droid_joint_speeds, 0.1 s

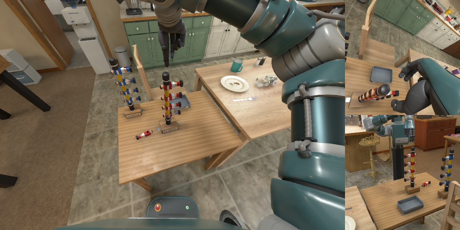R joints 110 22 -77 95 74 -102 76, 546 17 458, -2 -1 -100, 99 -13 -1, 49, tips 15 14 124, 24 78 126, 6 79 125, -10 40 66, -22 39 60. Torso joints 638. Base. Head 0 51. Camera 130 -1 653, 62 0 -78, 1 -100 0

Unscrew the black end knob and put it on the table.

[-0.06, -0.05, -0.04, 0.03, -0.07, 0.02, 0.09, 0.61, 0.000, 0.000, 0.000, 0.000, 0.000, 0.000, 0.000, 0.000, 0.000, 0.000, 0.000, 0.000, 0.000, 0.000, 0.000, 0.004, 0.000, 0.000, 0.00, 0.00, 0.00]
